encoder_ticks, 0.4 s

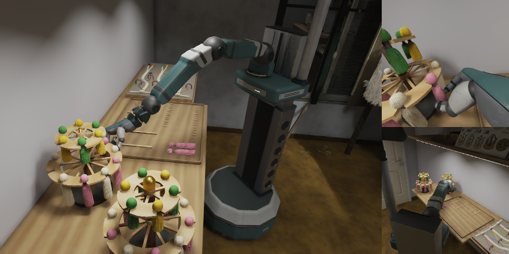R joints -6 74 54 -5 70, 889 127 88, 49 62 -61, 73 -67 -9, 10, tips 16 29 124, 15 63 125, 7 45 62. Torso joints 708. Base. Camera 1049 901 658, -47 -72 -51, -85 52 6
1978,2887,2660,1995,2840,10,16,29,124,15,63,125,7,45,62,708,0,0,2048

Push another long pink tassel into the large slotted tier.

1965,2908,2616,2021,2863,0,17,38,122,16,54,122,7,45,63,708,0,0,2048
